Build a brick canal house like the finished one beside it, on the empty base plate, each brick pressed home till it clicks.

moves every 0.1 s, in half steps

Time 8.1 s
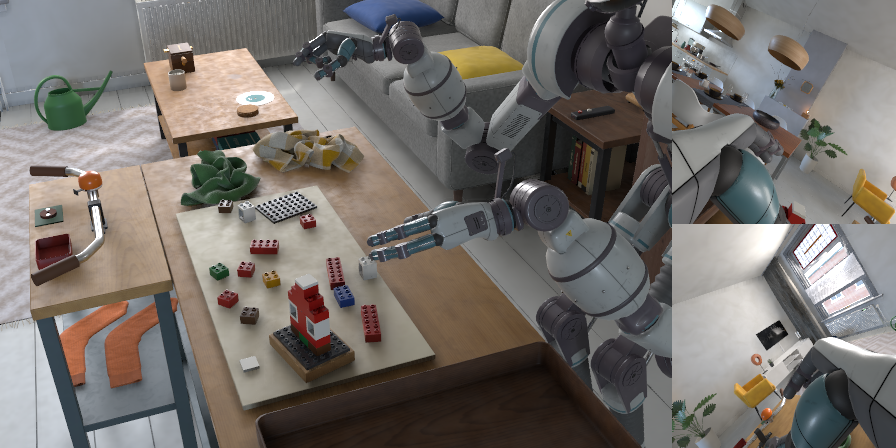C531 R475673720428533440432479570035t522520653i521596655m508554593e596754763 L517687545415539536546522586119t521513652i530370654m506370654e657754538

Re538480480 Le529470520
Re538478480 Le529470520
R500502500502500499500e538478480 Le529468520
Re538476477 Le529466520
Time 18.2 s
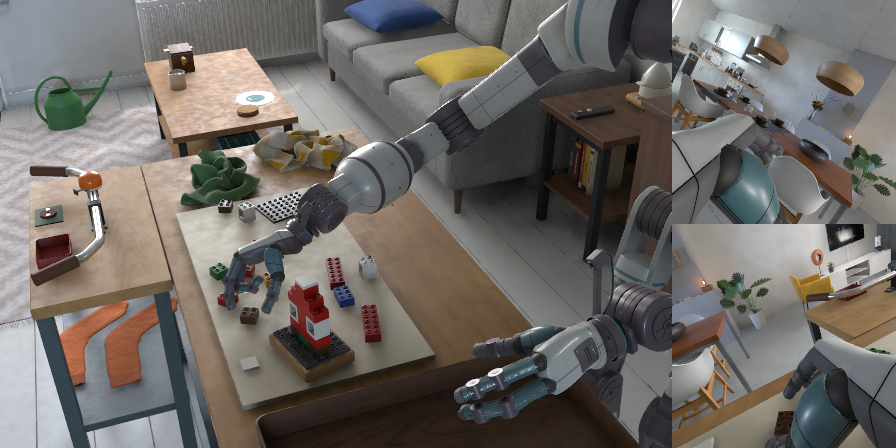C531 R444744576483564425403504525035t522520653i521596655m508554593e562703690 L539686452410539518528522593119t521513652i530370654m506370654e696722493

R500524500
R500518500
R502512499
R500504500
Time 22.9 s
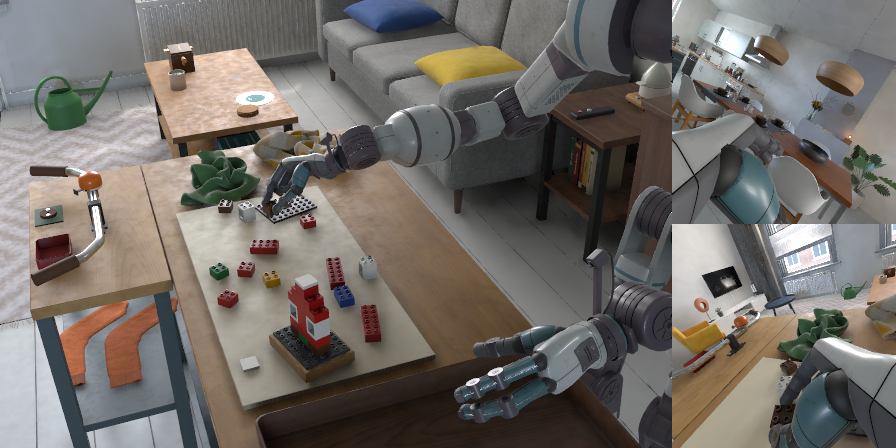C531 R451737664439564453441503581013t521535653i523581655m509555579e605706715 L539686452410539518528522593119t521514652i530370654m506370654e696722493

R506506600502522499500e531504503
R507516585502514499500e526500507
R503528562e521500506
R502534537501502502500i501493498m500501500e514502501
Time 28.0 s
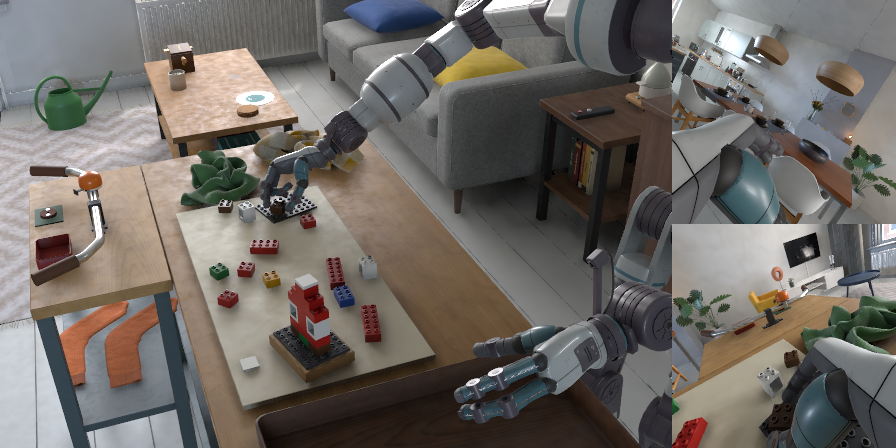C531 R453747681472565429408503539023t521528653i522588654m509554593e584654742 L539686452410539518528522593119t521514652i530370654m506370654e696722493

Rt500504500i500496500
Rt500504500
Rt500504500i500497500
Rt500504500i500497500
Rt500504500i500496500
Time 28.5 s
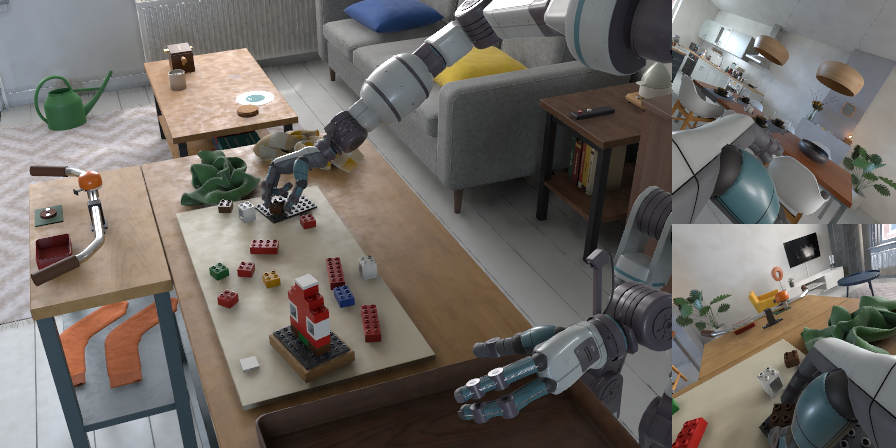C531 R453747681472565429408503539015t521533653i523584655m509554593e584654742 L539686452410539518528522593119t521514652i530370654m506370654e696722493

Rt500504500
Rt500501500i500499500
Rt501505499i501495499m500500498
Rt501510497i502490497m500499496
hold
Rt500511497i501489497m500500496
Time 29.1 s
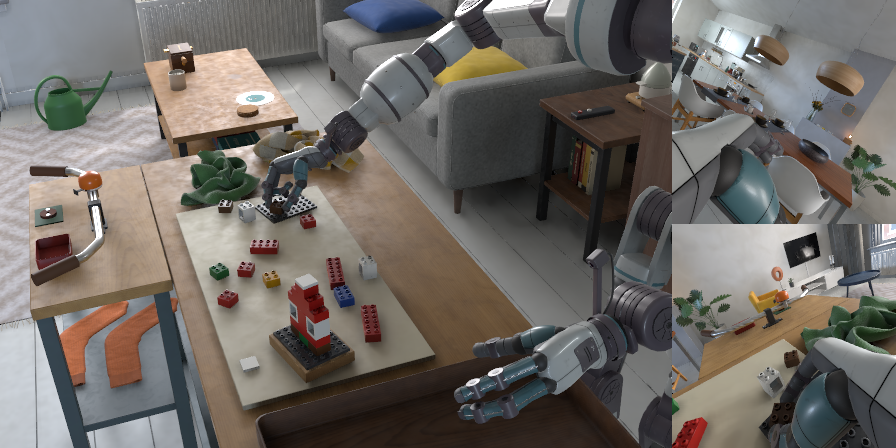C531 R453747681472565429408503539012t522535653i523582654m509554590e584654742 L539686452410539518528522593119t521514652i530370654m506370654e696722493

Rm500500496
Rt501511498m500500496
Rm500500496
hold
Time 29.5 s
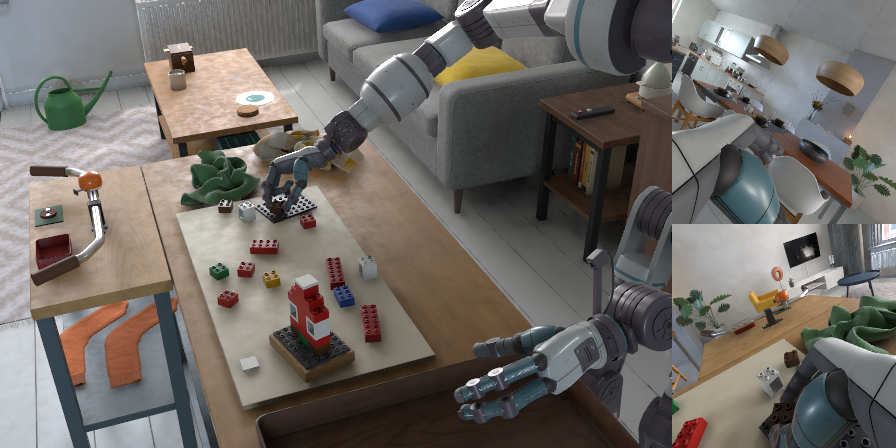C531 R453747681472565429408503539012t521535653i523582654m509554585e584654742 L539686452410539518528522593119t521514652i530370654m506370654e696722493

Rm500500496
R500496500500504500500
R503492500500510500500t501511497m500500497
R504488502499520498500i501490498m500501498
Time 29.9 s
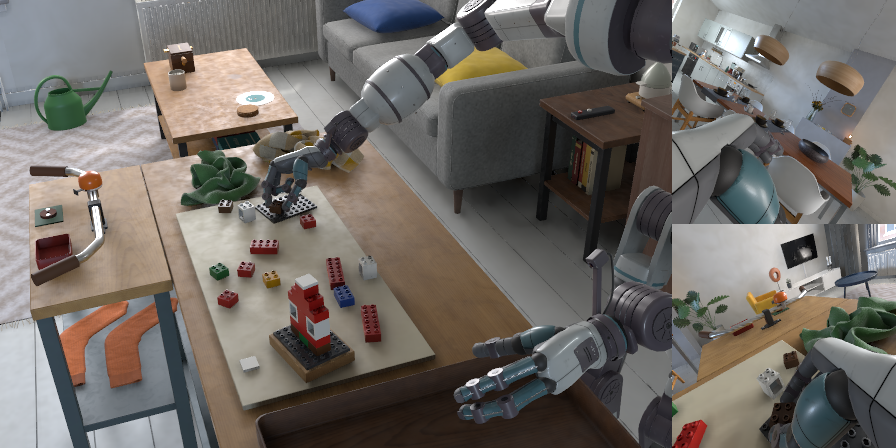C531 R452746681470565430409503541012t521535653i523582654m509554581e587657742 L539686452410539518528522593119t521514652i530370654m506370654e696722493

R504488502499528498500
R501488502500534500500e584624468
R501490502500538500500m500501499e581638447
R497490503500540500500e568638432
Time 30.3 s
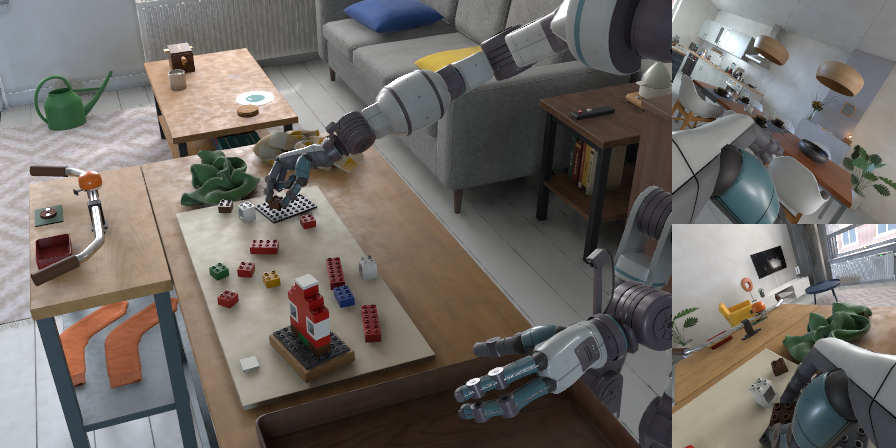C531 R452744682456565438420504560013t521536653i523583654m509555580e602679736 L539686452410539518528522593119t521514652i530370654m506370654e696722493

R497494503500542500500e552628422
R497500503501540502500
R497500500501536502500
R499508498500530500500
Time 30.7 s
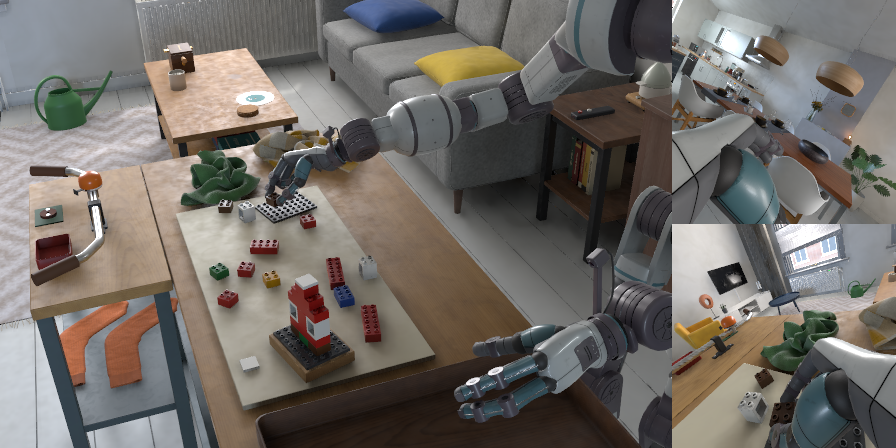C531 R451743683441564452439504579013t521536653i523583654m509556579e610701720 L539686452410539518528522593119t521514652i530370654m506370654e696722493

R499508498500526500500
R499510498501518502500
R499512498503510500500
hold
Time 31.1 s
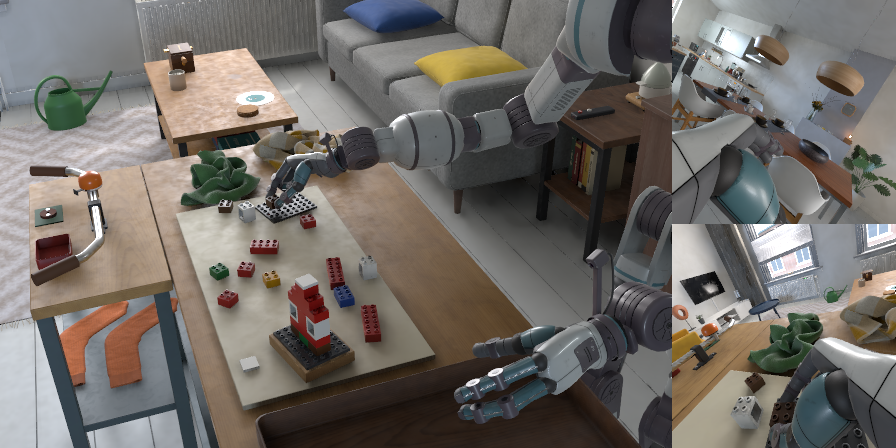C531 R450744683435564460450503587013t521536653i523583654m509556579e611711711 L539686452410539518528522593119t521514652i530370654m506370654e696722493

R500504500500502500500
hold
hold
R500498500
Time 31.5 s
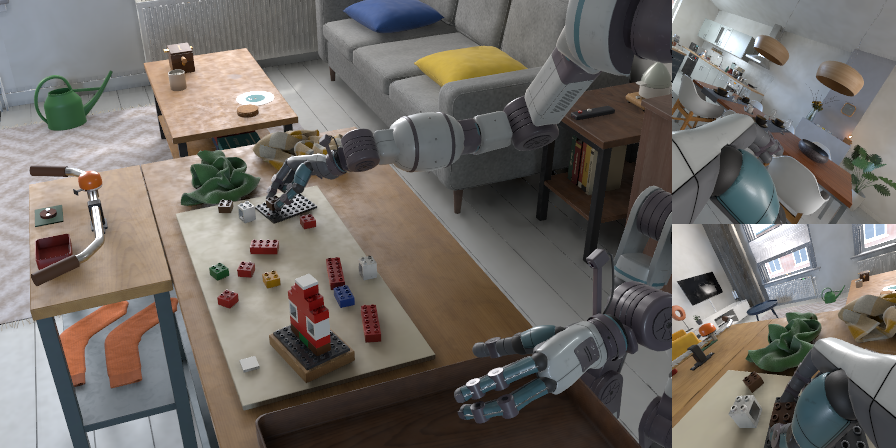C531 R450745683434564461451503587013t521536653i523583654m509556579e611711710 L539686452410539518528522593119t521514652i530370654m506370654e696722493

hold
hold
R500502500
R500506500503500500500
R500508500
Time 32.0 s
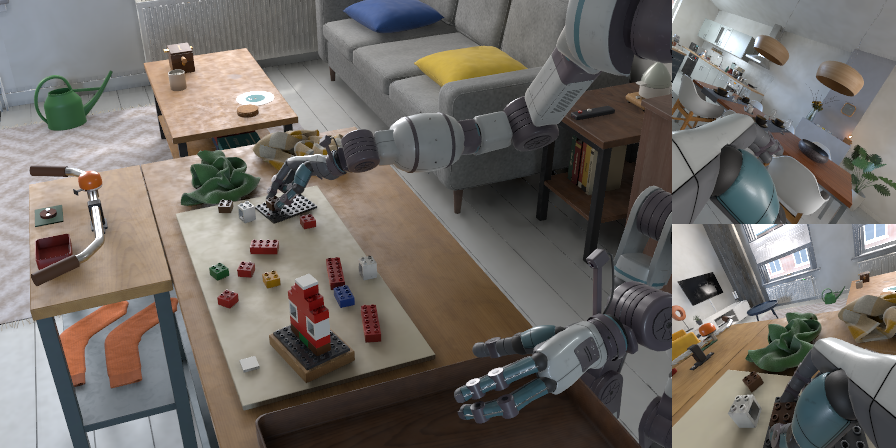C531 R450745683434565461451502587013t521536653i523583654m509556579e611711710 L539686452410539518528522593119t521514652i530370654m506370654e696722493

R500508500
R500506500
R500506500
R500508500
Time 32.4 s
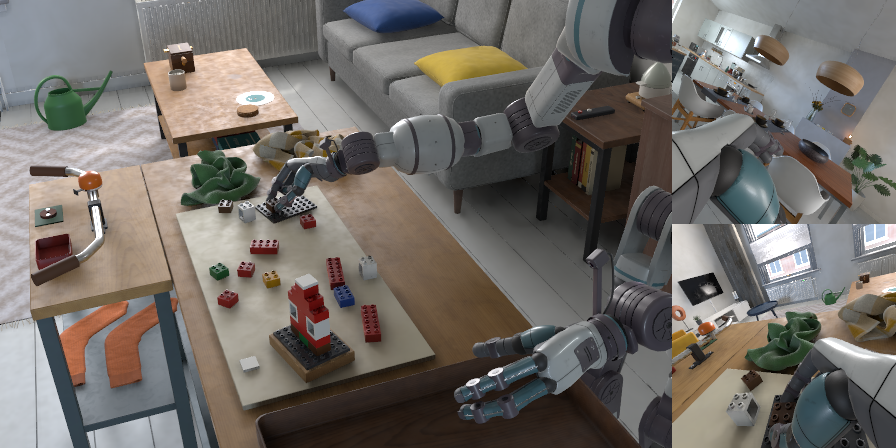C531 R450747684434565461451502587013t522536653i523583654m509556579e611712709 L539686452410539518528522593119t521514652i530370654m506370654e696722493

R500508500
R500508500e499496506
Re499496506
hold
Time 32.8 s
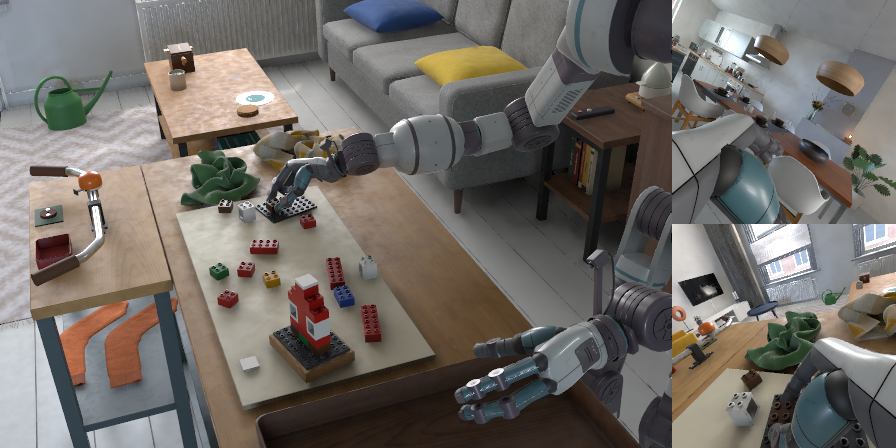C531 R450747684434565461451502587013t522536653i523583654m509556579e611712709 L539686452410539518528522593119t521514652i530370654m506370654e696722493

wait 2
R500506500t500505499i501494499
R500504500t500499500i500499500
R500502500i500501500
R500500500
R500488500t500499500i500501500
R498472501i500501500
R495462507t500495500i499505500m500500501
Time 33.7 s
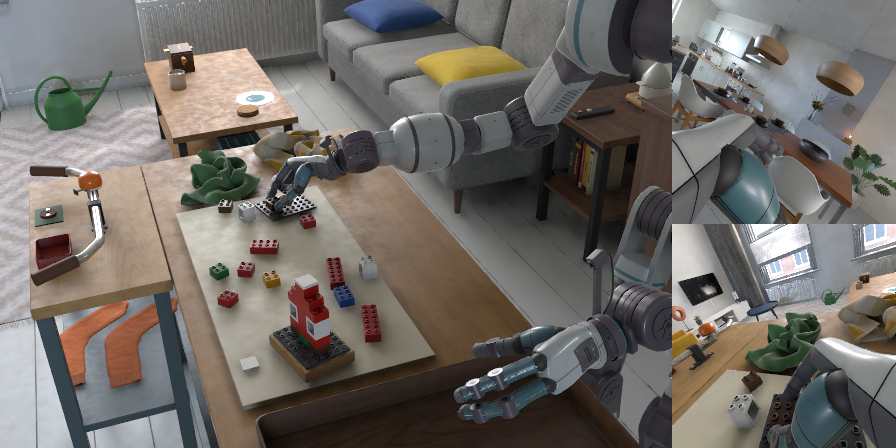C531 R450745684434565461451502587016t522534653i523585655m509556579e611711710 L539686452410539518528522593119t521514652i530370654m506370654e696722493

R490466516t499493500i499505500m500499506
R484478528497500500500t499494500m500500507e486478521
R480492536i500501500m500500507e484478521
R484504531m500500507e487486513
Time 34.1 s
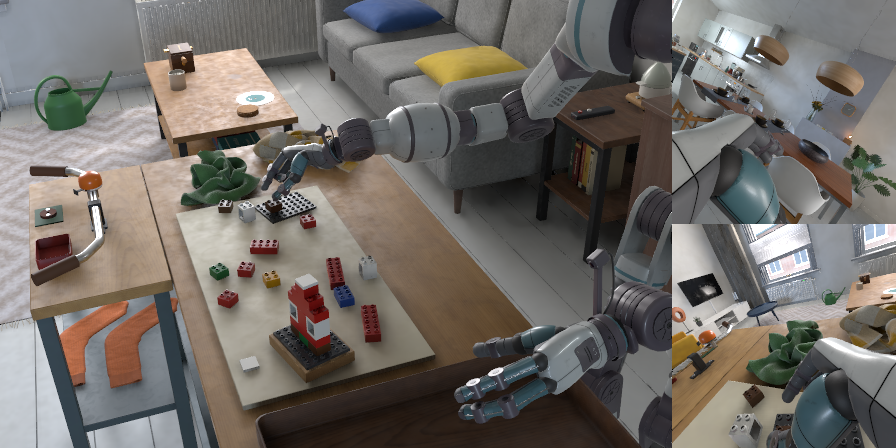C531 R447739688434564461451503587025t522527653i522590655m509555586e609707714 L539686452410539518528522593119t521514652i530370654m506370654e696722493

R492516519m500499506e493496503
R495518507
R498518501m500500502
R504526502m500500502
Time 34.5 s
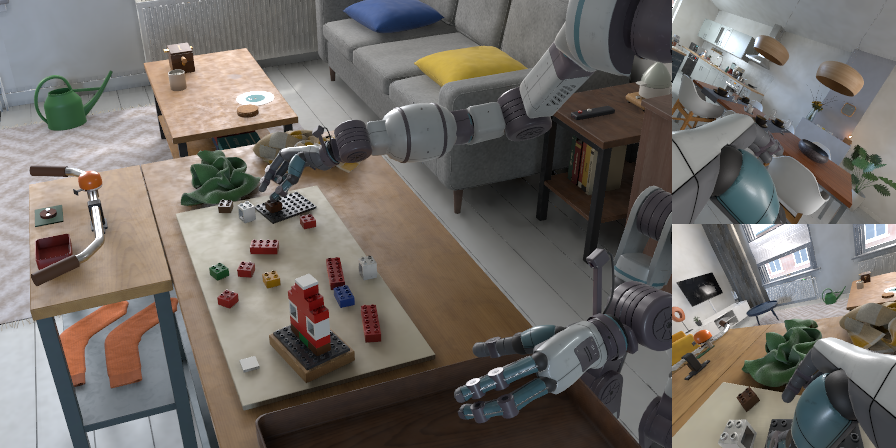C531 R446743691434564460451503587024t522527653i522590655m509554591e608707714 L539686452410539518528522593119t521514652i530370654m506370654e696722493

R508534504
R511542507
R509544508t493500500
R509538511t488499500
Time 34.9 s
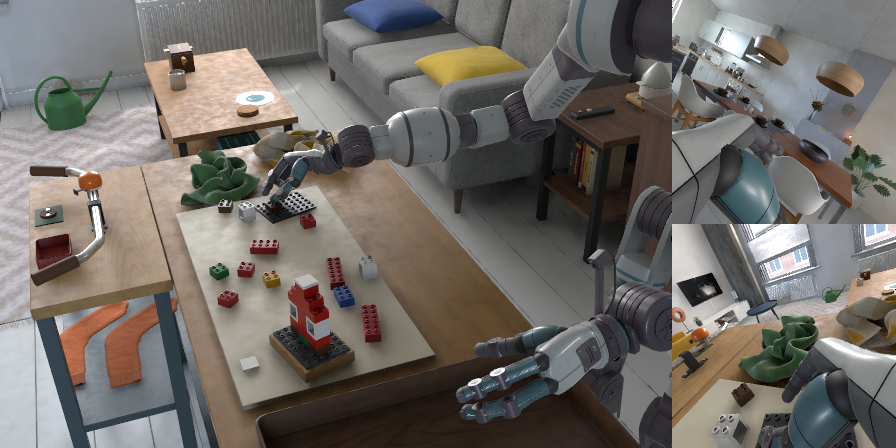C531 R448746692434563459451504587024t534528653i522590655m509554593e610708713 L540686452410539518528522593119t521514652i530370654m506370654e696722493

R508528509t487498501e508502501
R497506503t483498501e498496504
R488484494t480498501e485494504
R483468488t478499500e477492503
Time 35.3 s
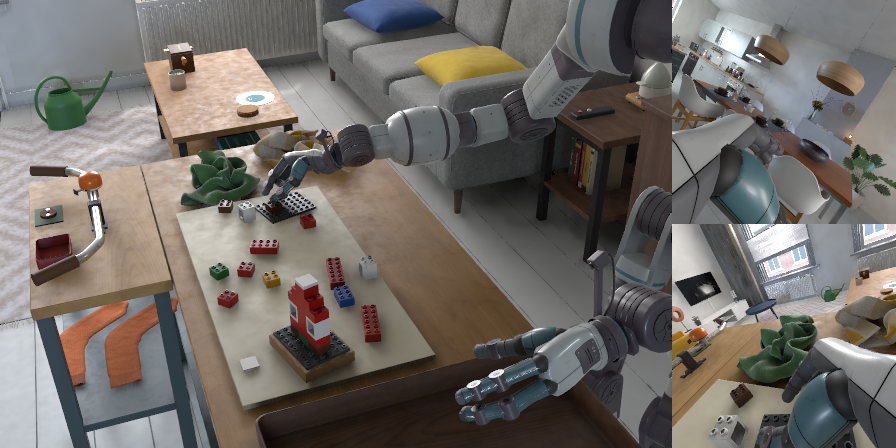C531 R447745692434564460451504587025t530526654i522590655m509554593e609707714 L539686452410539518528522593119t521514652i530370654m506370654e696722493

R484466487t478500498e480492504
R490474490e486494501
Rt500501500e493496501
Rt510500501
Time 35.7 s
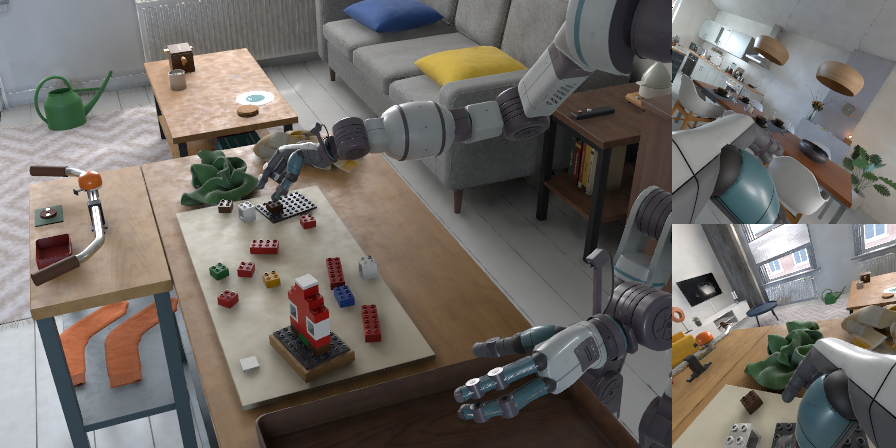C531 R445740690434564461451503587025t509526652i522590655m509554593e607706714 L539686452410539518528522593119t521514652i530370654m506370654e696722493

Rt512500501
hold
R499494498t503497500i500503500
R498482494t501494500i499506500
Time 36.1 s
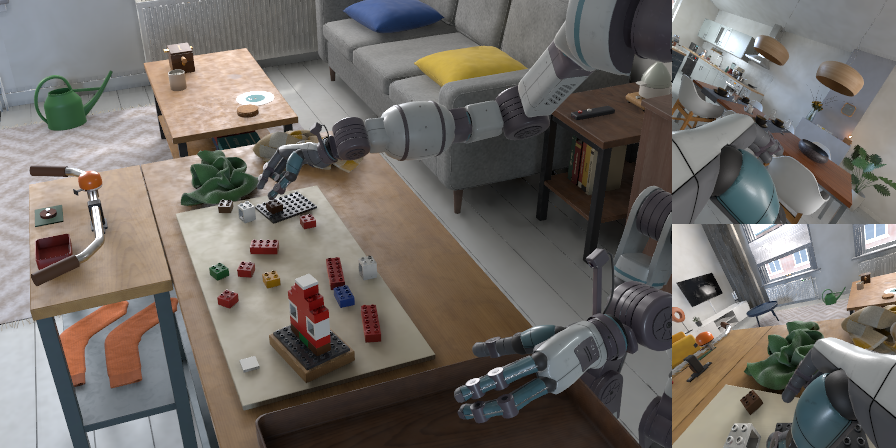C531 R445740690434564461451503587026t521526653i522590655m509554593e607706714 L539686452410539518528522593119t521514652i530370654m506370654e696722493

R492474478t500494500i499506500
R488476453500500497500
R481484428502498496500e461508480
R473494409503496495500e451510471
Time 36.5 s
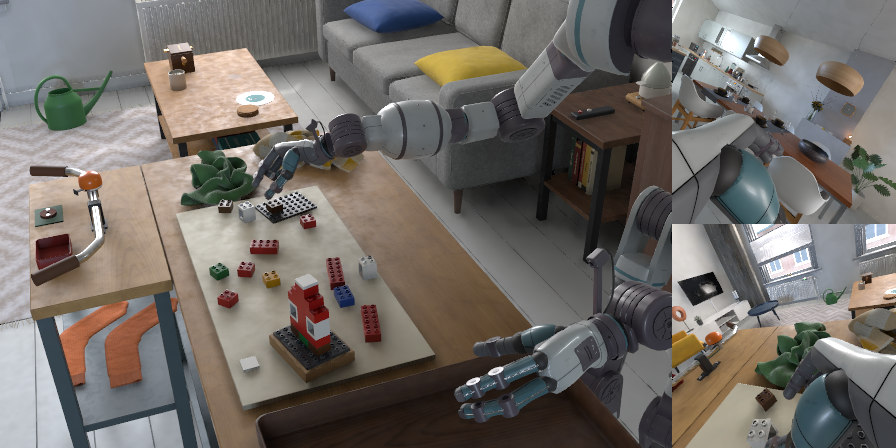C531 R443735682435565461450503587034t521520653i521596655m509554593e602707712 L539686452410539518528522593119t521514652i530370654m506370654e696722493

R471502400503496495500e444514463
R468502397503496495500e441514455
R472506399505496493500e441512455
R471502397505496493500e440510451
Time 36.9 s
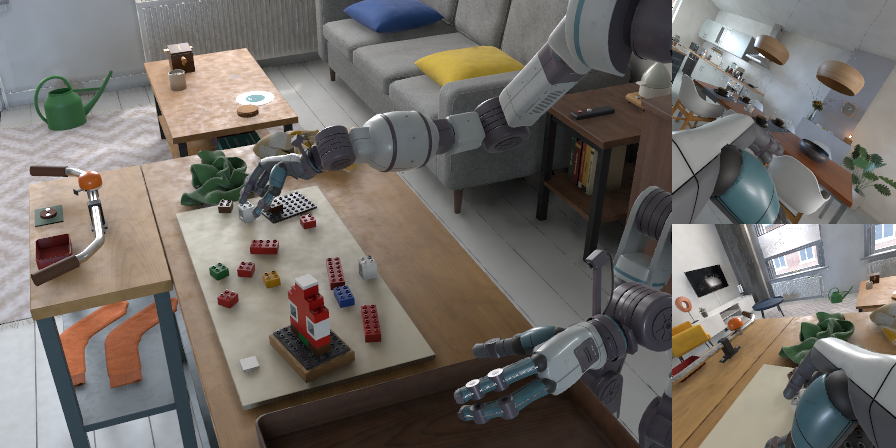C531 R437736662439569461448503586034t521520653i521596655m509554593e590710704 L539686452410539518528522593119t521514652i530370654m506370654e696722493

R471506397505496493500e442510447
R471506397505494493500e442510444
R471504397503494495500e444510440
R472504399503494495500e444508437
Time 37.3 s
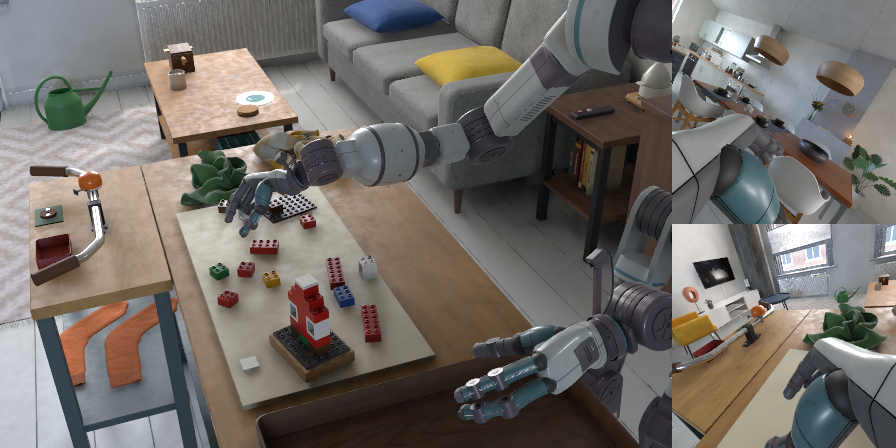C531 R431737642443573461446502584034t521520653i521596655m509554593e578712693 L539686452410539518528522593119t521514652i530370654m506370654e696722493

R472504402503496495500e447506435
R474504408503496495500e450504435
R479506420503496495500e461506442
R481510435e471506449
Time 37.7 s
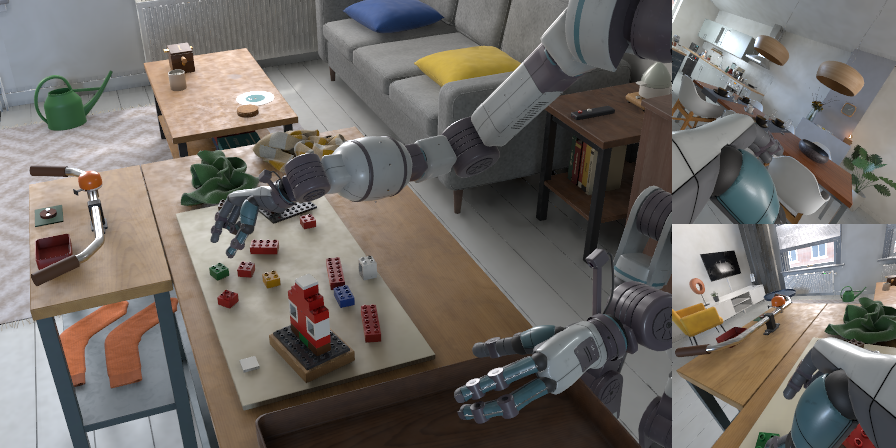C531 R425738623447576462444502582035t521520653i521596655m509554593e568713680 L539686452410539518528522593119t521514652i530370654m506370654e696722493

R488516456e484506461
R493518472e494506477
R498516488
R500510497
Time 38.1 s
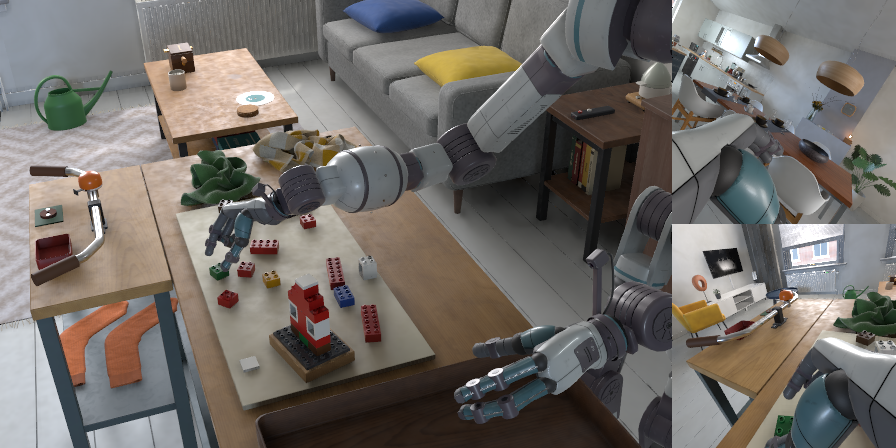C531 R423742616448576462443502582035t521520653i521596655m509554593e566714674 L539687452410539518528522593119t521514652i530370654m506370654e696722493

hold
hold
hold
R501514502t500504500i500498500
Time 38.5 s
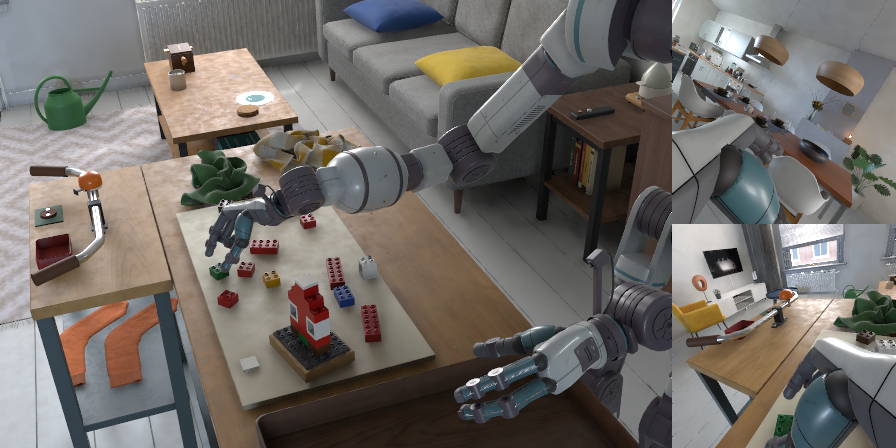C531 R423742616447576462443502582035t521520653i521596655m509554593e566714674 L539686452410539518528522593119t521514652i530370654m506370654e696722493

R501526502t500507500i500495500
R501534502
R500528500t500505500i500495500
R502520499t500504500i500495500
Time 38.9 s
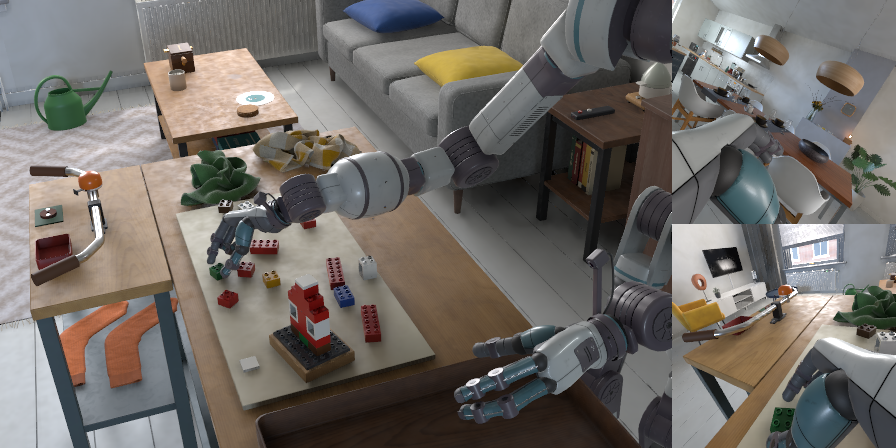C531 R423747617447576462443502582026t521527653i522591655m509554593e567716673 L539686452410539518528522593119t521514652i530370654m506370654e696722493

R502510499t500504500i501495500
R500504500t500504500i501495500
Rt500504500i501495500
Rt500504500i500495500
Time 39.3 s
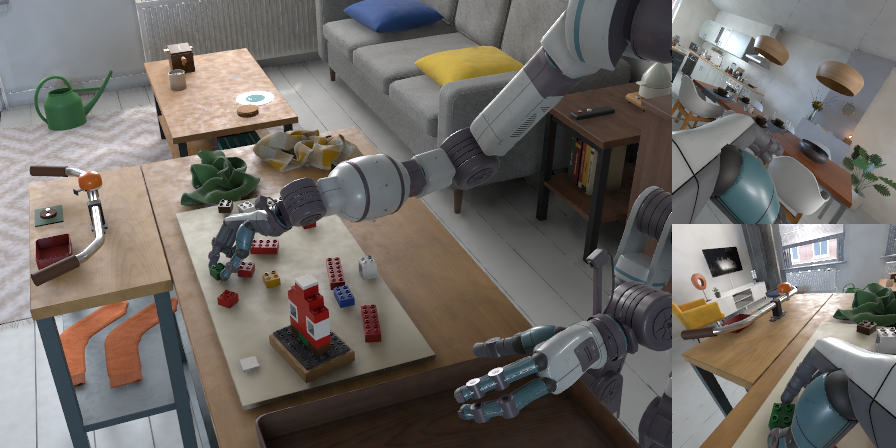C531 R424748616447576462443502582018t521531653i523585655m509554593e568716673 L539686452410539518528522593119t521514652i530370654m506370654e696722493

Rt500505500i500495500
Rt500505500i500495500
Rt500502499i500498499
Rt501506498i501494498m500500497
Rt501510497i502489497m500499496
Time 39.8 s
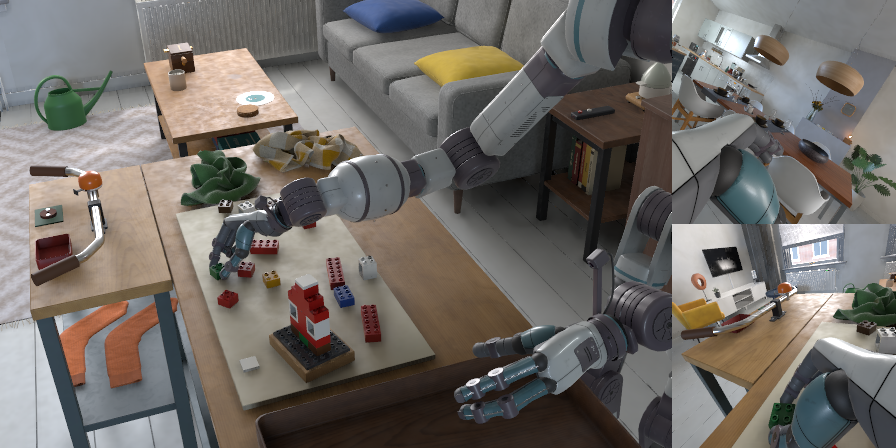C531 R423748616447576462443502582014t521534653i523582654m509554592e568716673 L539686452410539518528522593119t521514652i530370654m506370654e696722493

Rt501511497
Rm500500496
Rt501511498i501489498m500500496
Rm500500496
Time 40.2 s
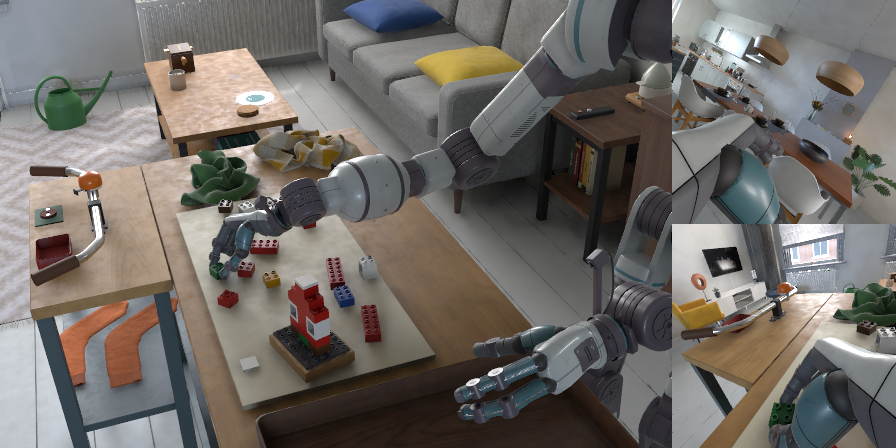C531 R423748616447576462443502582013t522534653i523581655m509554586e568716673 L539686452410539518528522593119t521514652i530370654m506370654e696722493

Ri501489497m500500496
R500492500
R501480502m500500496
R504464512e498490520
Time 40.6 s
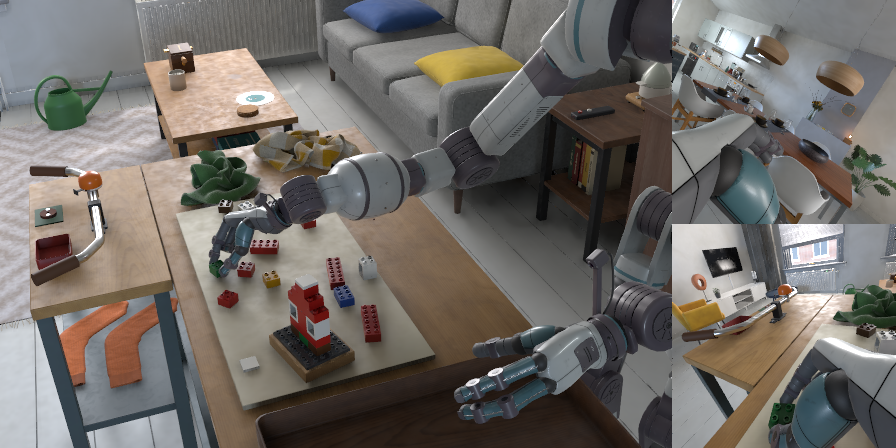C531 R424746617447576462443502582013t522534653i523581654m509554582e568716673 L539686452410539518528522593119t521514652i530370654m506370654e696722493

R513452526t501511497m500501497e502486534
R522454549500502500500e516486551
R536472574500504500500e534490565
R543488591500504500500m500501498e549492573
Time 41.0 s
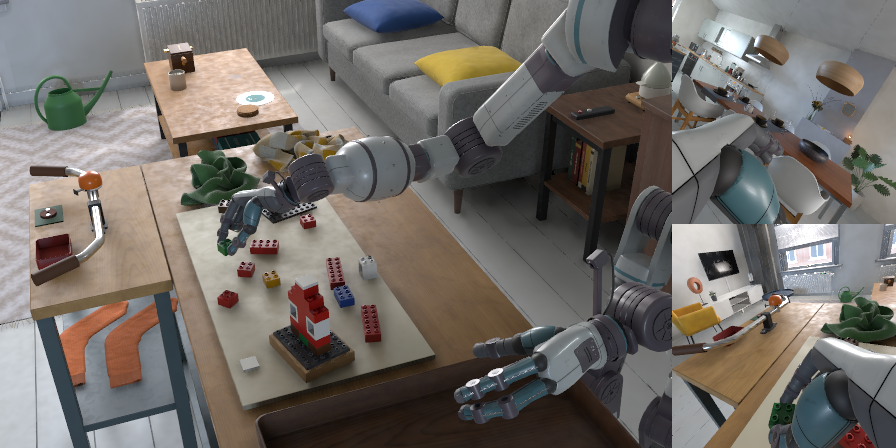C531 R429739628446576463445502583013t522534653i523581654m509555580e571713682 L539686452410539518528522593119t521514652i530370654m506370654e696722493

R547496596500504500500e555492574
R547496596500504500500e556490573
R547498596500504500500e558488569
R545498594500504500500e560486565
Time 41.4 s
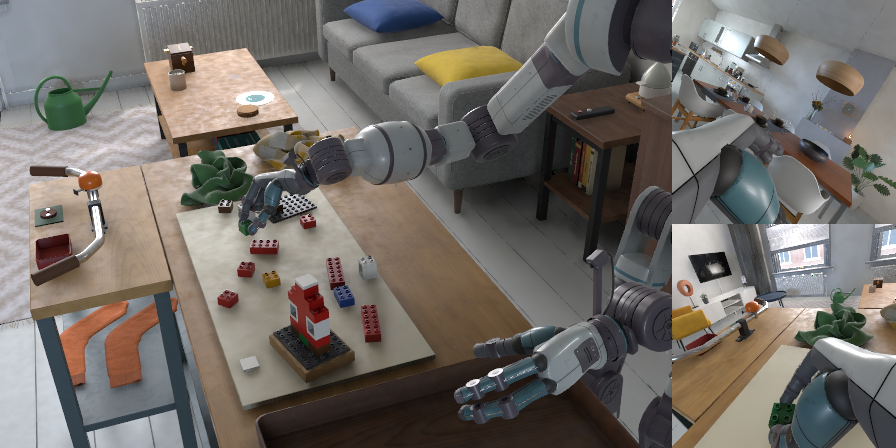C531 R438738645446576464447502585014t522534653i523581654m509556578e583711697 L539686452410539518528522593119t521514652i530370654m506370654e696722493

R545498597500504500500e562484561
R548500598500504500500e564484557
R547498596500506500500e564484554
R547498596e564482551
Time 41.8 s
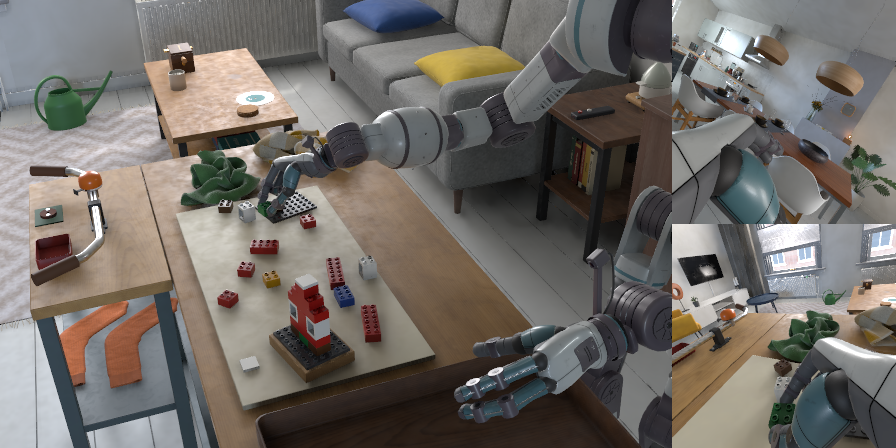C531 R449737666444575466450502586014t522534653i523581654m509556578e596708709 L539686452410539518528522593119t521514652i530370654m506370654e696722493

R547500596502504499500e565480548
R544500593500504500500e562480542
R539504587500504500500e559482535
R531516570500504500500e547488524
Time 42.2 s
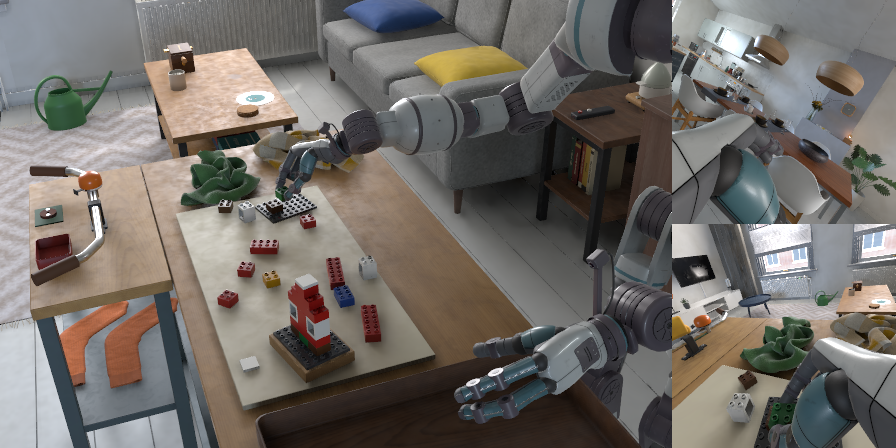C531 R458738685444576467452502588014t522534653i523581654m509556578e609704717 L539686452410539518528522593119t521514652i530370654m506370654e696722493

R518528547e529496510
R504536525
R493532508
R493520498
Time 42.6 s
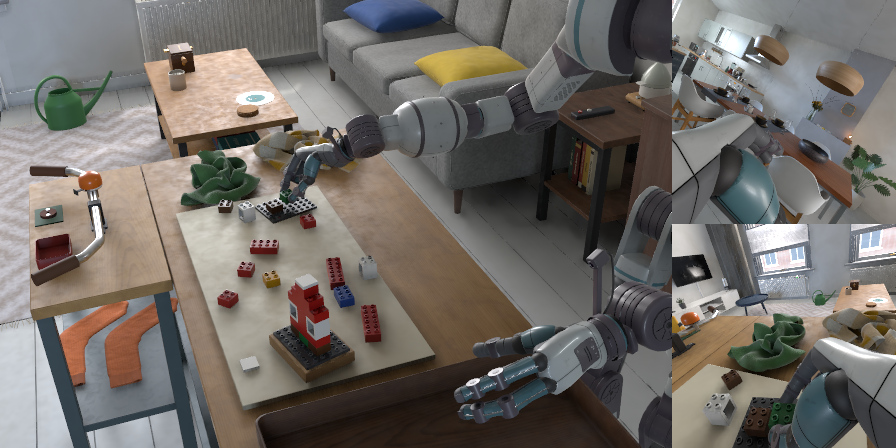C531 R458744689443576467452502588014t522534653i523581654m509556578e613704718 L539686452410539518528522593119t521514652i530370654m506370654e696722493

hold
hold
hold
hold
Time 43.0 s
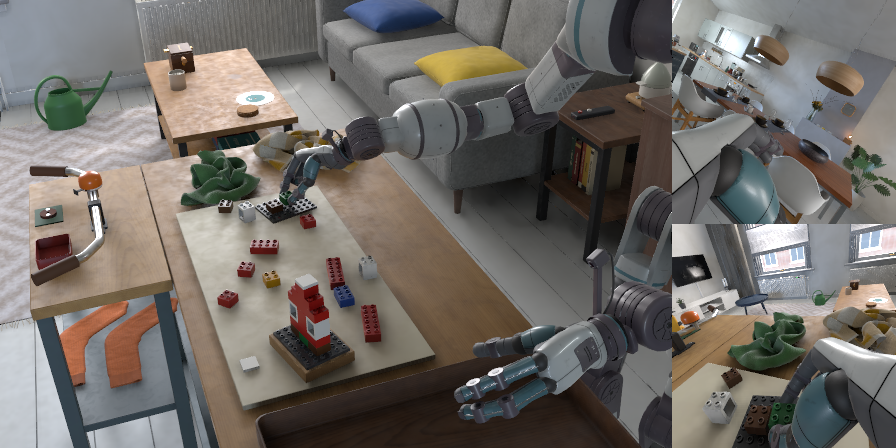C531 R458745689443576467452502588014t522534653i523581654m509556578e613705717 L539686452410539518528522593119t521514652i530370654m506370654e696722493

R496502498
R492504496502498499500
R490504498
R493504498
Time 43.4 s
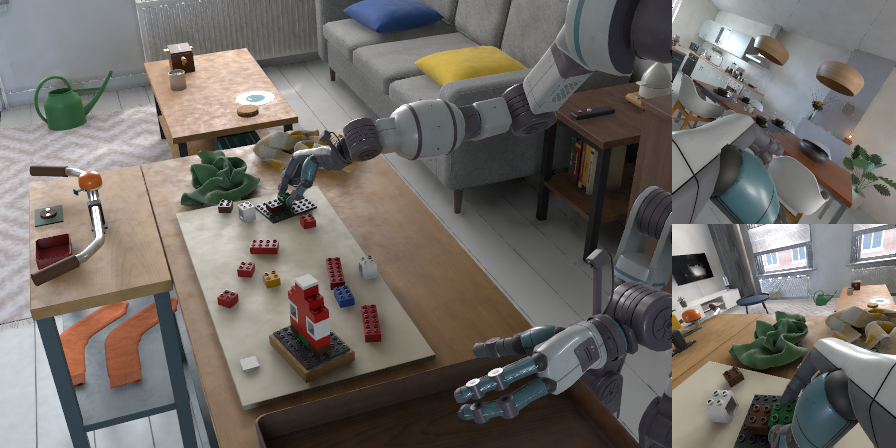C531 R457745688444576467452502588014t522534653i523581654m509556578e611705717 L539686452410539518528522593119t521514652i530370654m506370654e696722493

hold
R499504498
R500506500
R500508500
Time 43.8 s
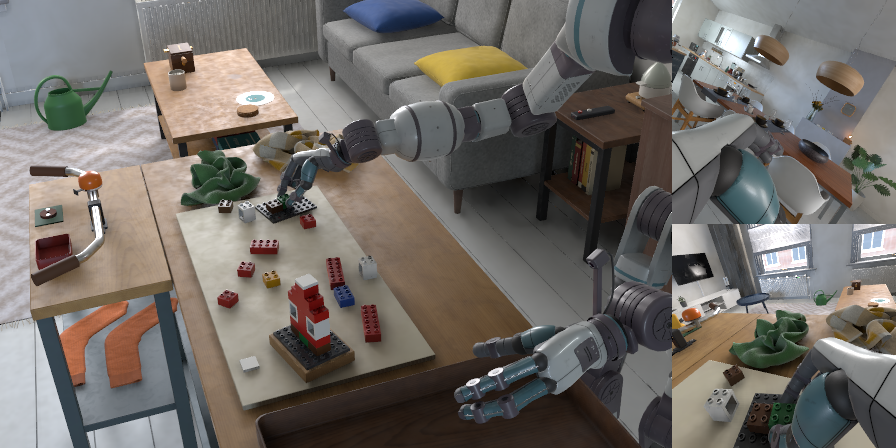C531 R457746688444576467452502588014t522534653i523581654m509556578e611705717 L539686452410539518528522593119t521514652i530370654m506370654e696722493

R500508500
R500508500
hold
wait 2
Rt500505499i501495499
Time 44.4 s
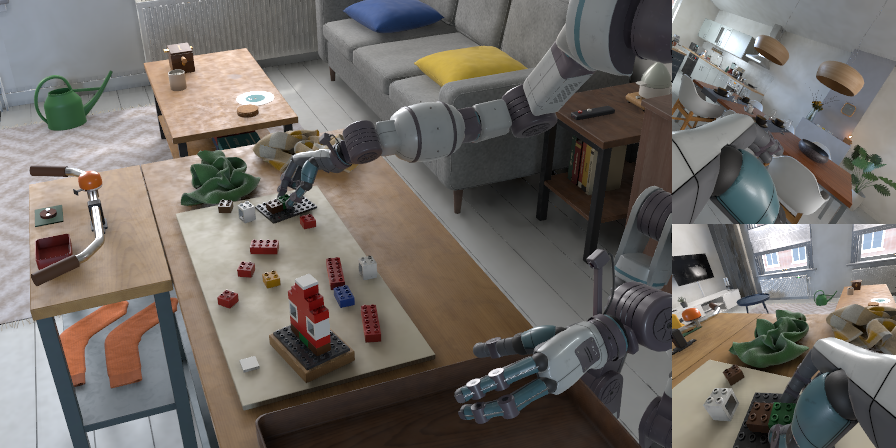C531 R457747688444576467452502587014t522534653i523581654m509556578e611706716 L539686452410539518528522593119t521514652i530370654m506370654e696722493

R500504500500500500500t500501500i500500501
Rt500499500i500501500
R500500500
R500486500t500499500i500500499e496492508
R498472501t500499500i500501500e496486514
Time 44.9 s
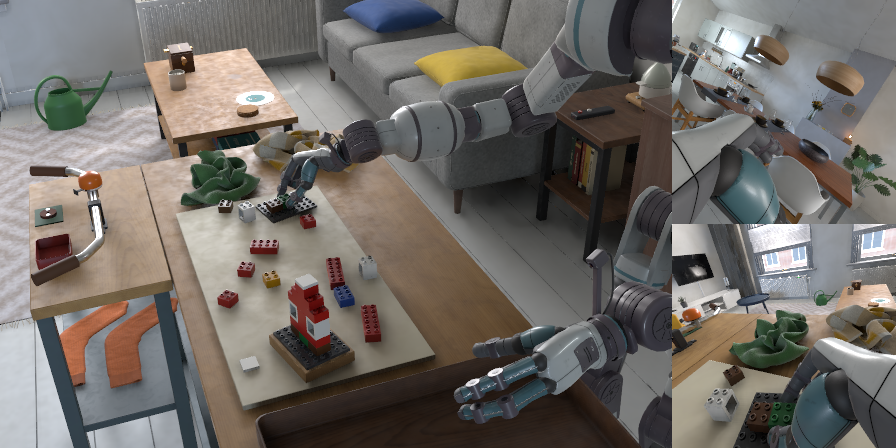C531 R457745688444576467452502588017t522532653i523583654m509556578e611705717 L539686452410539518528522593119t521514652i530370654m506370654e696722493

R495464507t500495500i499505500m500500501e493482516
R491466515t500494500i499506500m500499507
R486478527m500498509
R484492534500502500500m500499510
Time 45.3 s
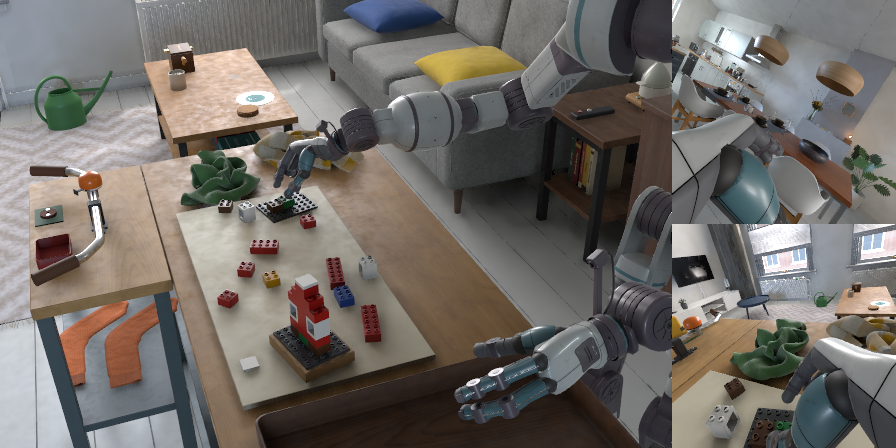C531 R455740692444576467452502588024t522527653i522589654m509554586e610702720 L539686452410539518528522593119t521514652i530370654m506370654e696722493

R484504528m500500507
R491512518m499501505
R496518508
R500520503m500500502e502504496
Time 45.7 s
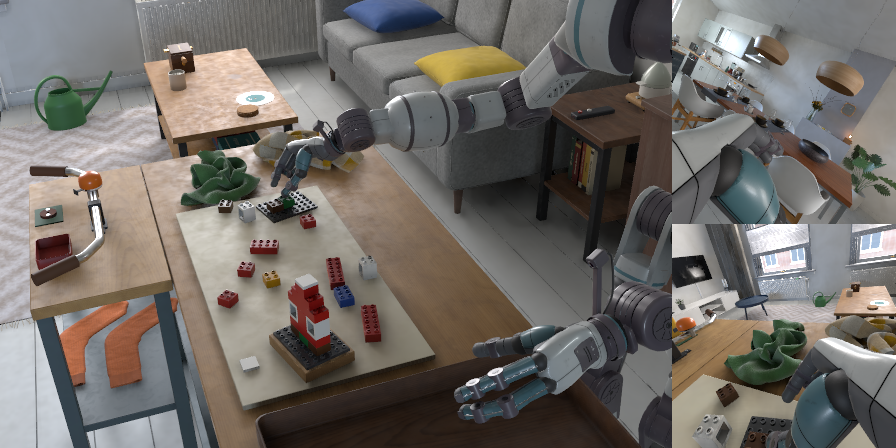C531 R453742695443576468452502588025t522526653i522590655m508554591e609702720 L539686452410539518528522593119t521514652i530370654m506370654e696722493

R503526500e505506496
R507532505t499500500m500500501e509508495
R508542507t497500500e514512492
R508540507e512512490
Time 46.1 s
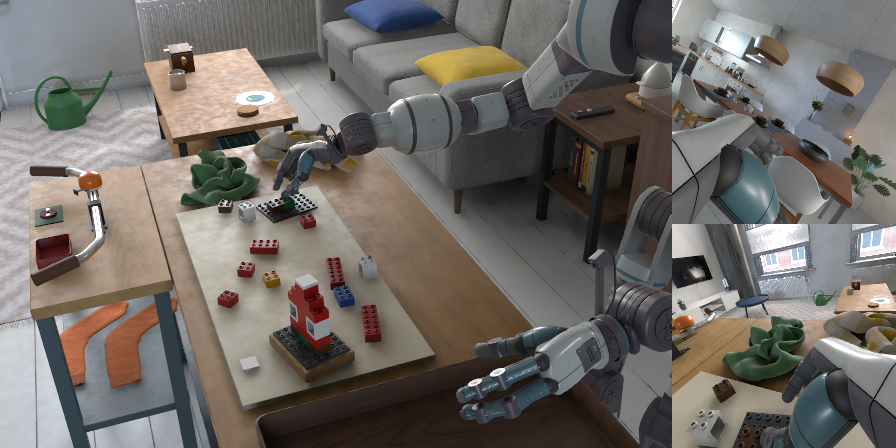C531 R454744696443575467452502588024t530527653i522590655m508554593e610702719 L540686452410539518528522593119t521514652i530370654m506370654e696722493

R508538509t489499500e512510493
R506532511t486498501e509506495
R495512504t485498501e497502497
R485490494t481499501e483498498
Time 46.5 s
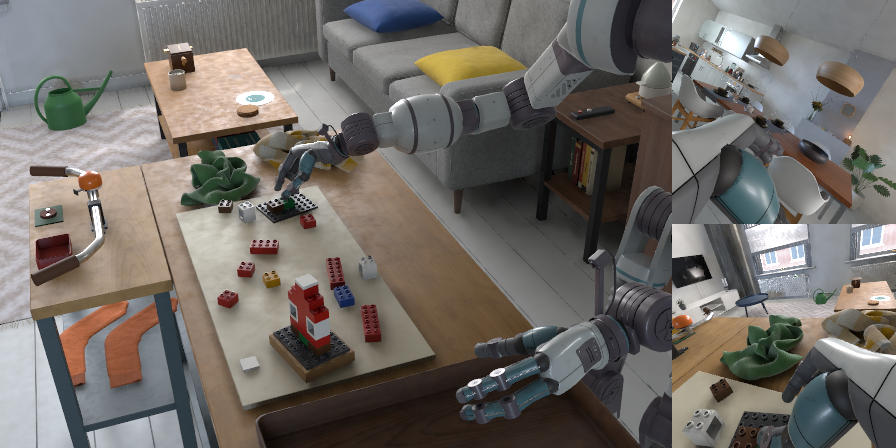C531 R455745696443575466452503588025t531526654i522590655m508554593e611702720 L540686452410539518528522593119t521514652i530370654m506370654e696722493

R480476488t481499500e477496500
R480468485t480500499e477494500
R488476489503500500500t486501498e486494501
R496486495t501501499
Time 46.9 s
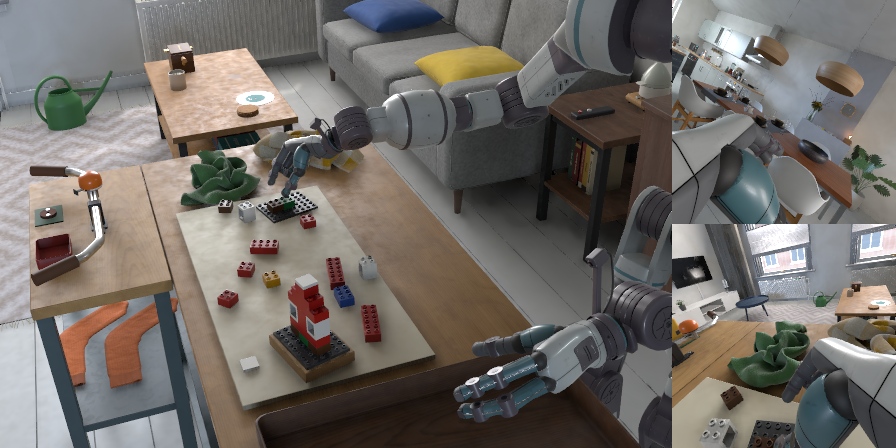C531 R451740694443576467452502588025t510527653i522590655m508554593e607701720 L539686452410539518528522593119t521514652i530370654m506370654e696722493

Rt509500500
Rt510500501
hold
R497494500t503496500i500504500
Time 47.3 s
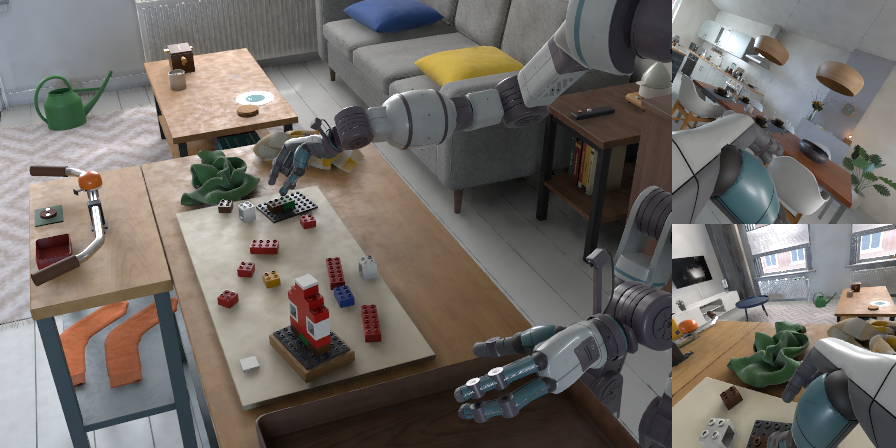C531 R452740695443576468452502588025t520527653i522590655m508554593e607701720 L539686452410539518528522593119t521514652i530370654m506370654e696722493

R493482498t501493500i499507500
R483474495500506500500i499506500
R472480491500516503500
R460490489500526503500
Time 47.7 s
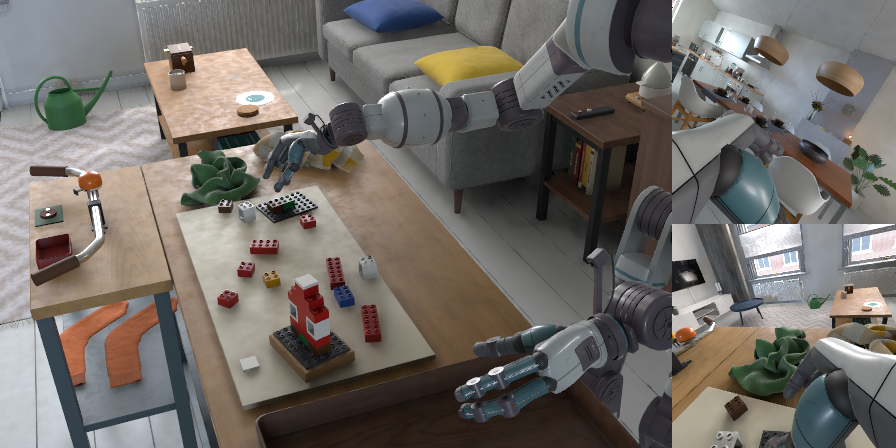C531 R448736694440575471458502591035t521520653i521596655m508554593e604702718 L539686452410539518528522593119t521514652i530370654m506370654e696722493

R449500485500534503500e437538435
R445504483500538503500e425536427
R444508481500540503500e423534418
R442510482501540504500e420530413
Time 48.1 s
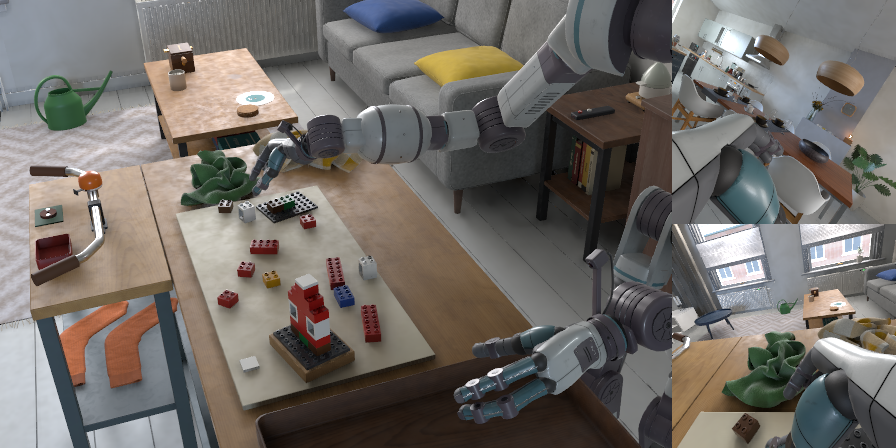C531 R436736692433573487483502599035t521520653i521596655m508554593e590709704 L539686452410539518528522593119t521514652i530370654m506370654e696722493

R441508481501540504500e417522410
R444510481500538503500e417514410
R446506482500536503500e420506413
R451508483501532504500e427500423
